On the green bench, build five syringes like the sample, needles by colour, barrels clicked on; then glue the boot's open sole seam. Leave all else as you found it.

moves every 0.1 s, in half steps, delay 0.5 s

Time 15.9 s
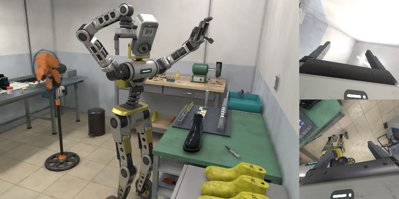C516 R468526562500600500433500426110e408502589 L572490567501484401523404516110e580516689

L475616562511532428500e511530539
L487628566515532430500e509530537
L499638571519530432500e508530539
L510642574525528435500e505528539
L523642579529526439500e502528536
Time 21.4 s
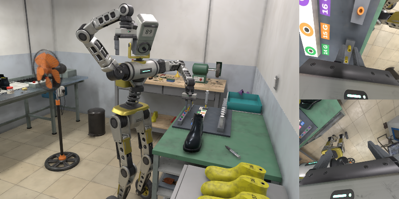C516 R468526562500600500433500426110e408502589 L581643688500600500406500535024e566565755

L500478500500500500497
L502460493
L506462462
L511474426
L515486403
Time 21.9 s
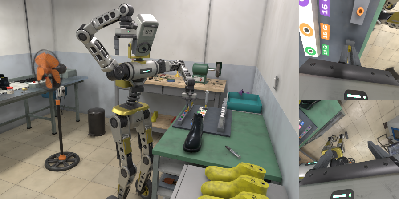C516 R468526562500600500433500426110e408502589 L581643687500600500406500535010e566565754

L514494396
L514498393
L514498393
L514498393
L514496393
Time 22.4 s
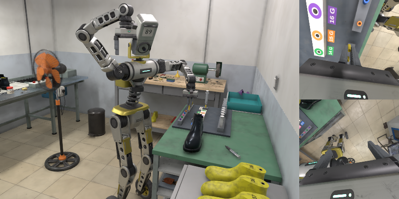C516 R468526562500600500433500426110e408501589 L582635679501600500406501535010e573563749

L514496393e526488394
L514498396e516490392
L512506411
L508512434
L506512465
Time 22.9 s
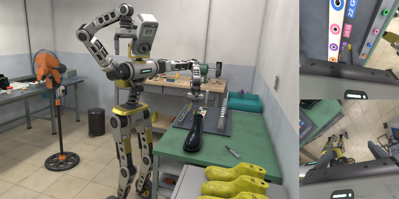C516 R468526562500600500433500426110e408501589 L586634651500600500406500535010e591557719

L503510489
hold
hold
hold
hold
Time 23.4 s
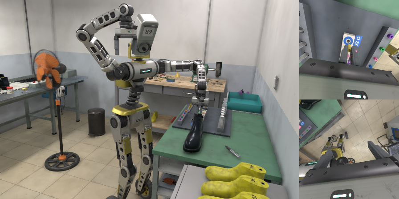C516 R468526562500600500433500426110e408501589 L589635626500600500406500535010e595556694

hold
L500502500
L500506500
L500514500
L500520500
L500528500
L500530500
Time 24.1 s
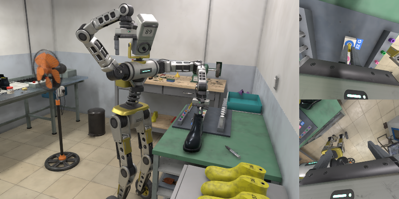C516 R468526562500600500433500426110e408501589 L590636624500600500406501535010e595557692

L500520500
L500506500
hold
hold
hold
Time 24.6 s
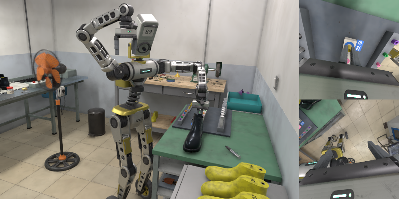C516 R468526562500600500433500426110e408501589 L590640624500600500406500535010e595559691

L500502500500500500514
hold
L500502500
hold
L500488500
L500470500
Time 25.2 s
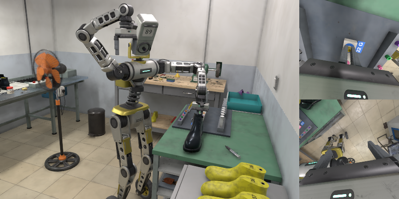C516 R468526562500600500433500426110e408501589 L590643624501600500406501535015e595560691

L489462518
L468468551
L448478576
L440488589e493490582
L440496592e487494579
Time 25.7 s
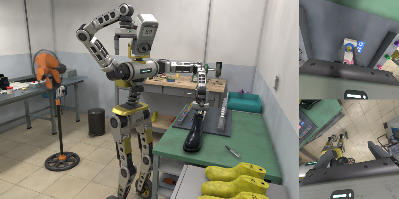C516 R468526562500600500433500426110e408501589 L590641624501600500406501535024e595560691

L440496589
L451500574
L468510548
L485514525
L494508508
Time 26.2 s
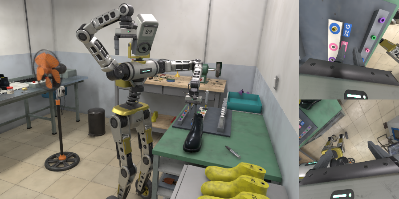C516 R468526562500600500433500426110e408501589 L579635641501600499406501535024e594556706

hold
hold
hold
hold
L500514500
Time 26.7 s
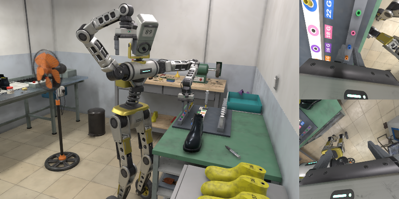C516 R468526562500600500433500426110e408502589 L569636655501600500406501535024e591558720

L500528500
L500522500
hold
hold
L500500500500500500485
L500500500
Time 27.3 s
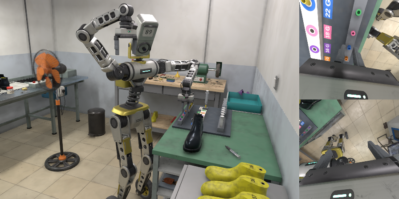C516 R468526562500600500433500426110e408502589 L569638655501600500406501535024e591559720

hold
hold
L500498500
L500490500500500500497
L500478500
L500458500
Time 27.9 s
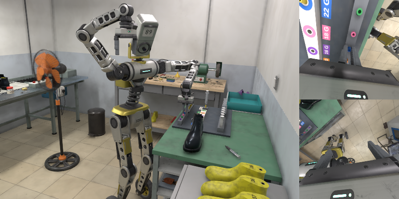C516 R468526562500600500433500426110e408502589 L569640655501600500406501535011e592560719

L503444495
L520454469e505474479
L539472441e514476447
L552488424e518484433
L555496418e515490427
L554500419
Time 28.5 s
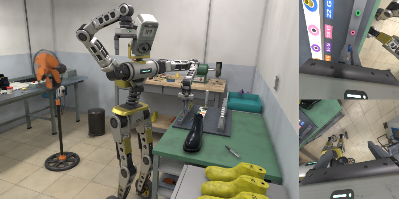C516 R468526562500600500433500426110e408502589 L569634655501600500406501535011e591558721

L552502421
L545508433
L534514451
L518514473
L506510492
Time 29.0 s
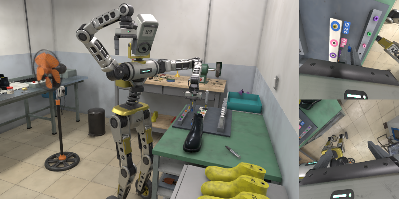C516 R468526562500600500433500426110e408502589 L581628638500600500406500535011e594553708

hold
hold
L500502500
hold
hold
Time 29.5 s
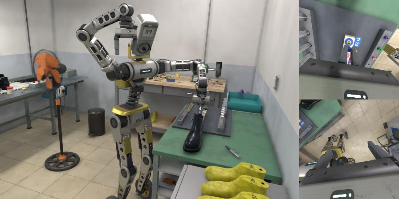C516 R468526562500600500433500426110e408502589 L590631624500600500406500535011e595555693

hold
L500508500
L501520499
L501530499
L500534500
L500530500
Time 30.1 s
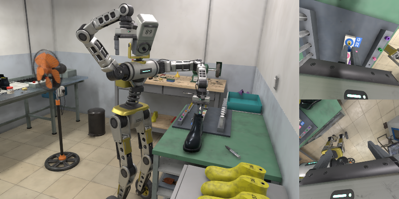C516 R468526562500600500433500426110e408502589 L590631624501600500406501535011e595555693

L500522500
L500510500
L500504500
hold
hold
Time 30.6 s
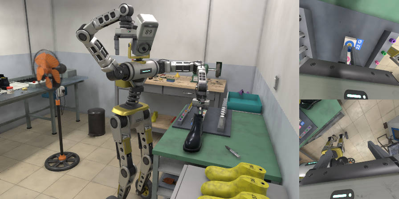C516 R468526562500600500433500426110e408502589 L590638624500600500406500535011e595558692

hold
L500502500500500500513
hold
hold
hold
L500488500
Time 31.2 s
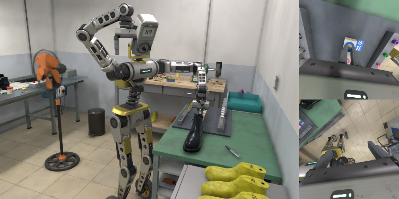C516 R468526562500600500433500426110e408502589 L590640624501600500406501535011e595559692

L500472500
L500466521
L495474561e498480561
L492488593
L494498607
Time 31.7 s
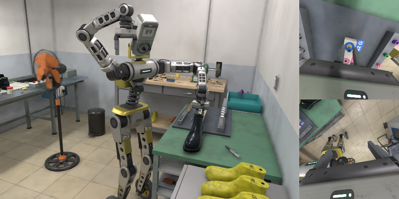C516 R468526562500600500433500426110e408502589 L590640624501600500406501535024e595559691

L493504611
L493506611
L494506613
L492506614
L491506613
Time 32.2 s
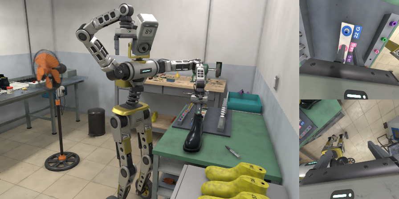C516 R468526562500600500433500426110e408501589 L589634639501600499406501535024e595555704

L493506611
L493506611
L494506610e392530586
L495508590e407526562
L495514558e442514534
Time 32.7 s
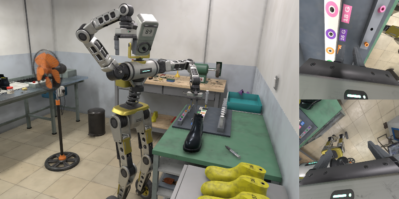C516 R468526562500600500433500426110e408501589 L587635669501600499407501536024e584560736

L500514530e474506513
L499508511
L500502503
hold
hold
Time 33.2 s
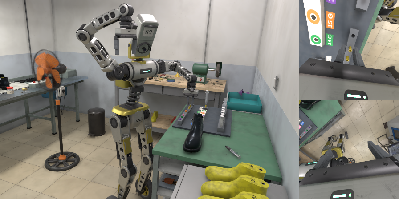C516 R468526562500600500433500426110e408502589 L585637696501600499407501536024e558567760

hold
L500516500
L500530500
L500524500
hold
hold
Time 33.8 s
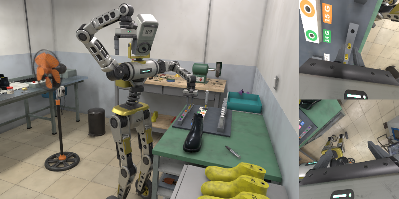C516 R468526562500600500433500426110e408502589 L585638698501600500406501535024e554568762

L500500500500500500484
hold
hold
hold
L500496500
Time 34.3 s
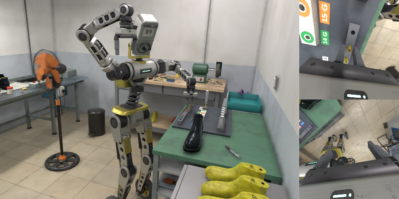C516 R468526562500600500433500426110e408502589 L585643698500600500407501535024e556567761

L500478500
L500460494
L505462463
L512474430
L518486409
L518494403
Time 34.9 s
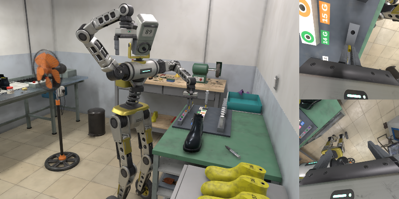C516 R468526562500600500433500426110e408502589 L585642698500600500407500535010e556567761

L518498400
L518498400
L517498399e568474402
L517498402e556472401
L518496400
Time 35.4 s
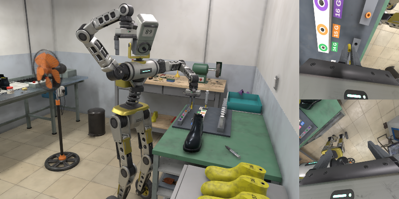C516 R468526562500600500433500426110e408502589 L588635683500600500407500536010e568564753

L518498403
L513506419
L510512440
L506512468
L502510490
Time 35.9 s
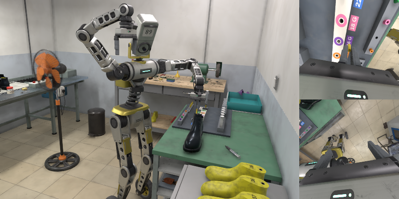C516 R468526562500600500433500426110e408502589 L593634656500600500406500535010e588557727

hold
L501502501
hold
hold
hold
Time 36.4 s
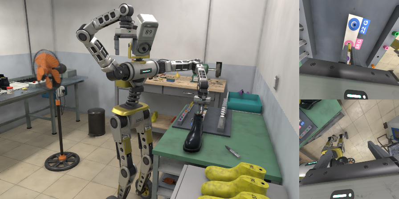C516 R468526562500600500433500426110e408502589 L595636640500600500406500535010e594556708

hold
L500502500
L500510500
L500520500
L500528500
L500532500
L500520500
L500508500
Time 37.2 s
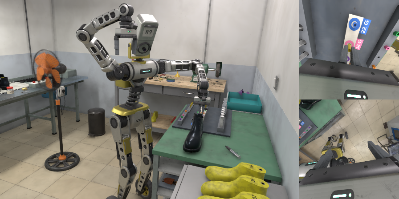C516 R468526562500600500433500426110e408502589 L596637640500600500407501535010e594557708

hold
hold
hold
L500502500500500500514
hold
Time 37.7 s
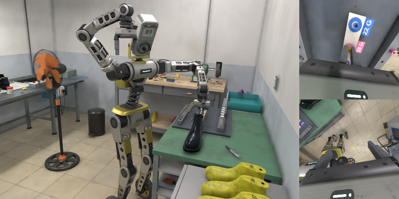C516 R468526562500600500433500426110e408502589 L596643640500600500407500536010e595559706

hold
hold
L500488500
L500470500
L483462502
L450468507
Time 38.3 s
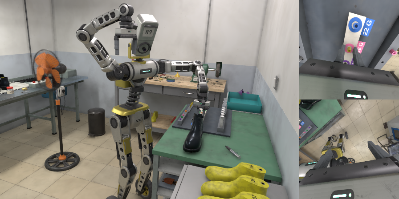C516 R468526562500600500433500426110e408502589 L596643640500600500407501536024e595559706

L424480511e498484510
L410490514
L407494513
L410496514
L429500510
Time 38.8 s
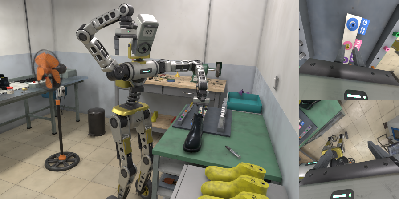C516 R468526562500600500433500426110e408502589 L593637640501600500407501535024e594557708

L456510508
L479512503
hold
hold
hold
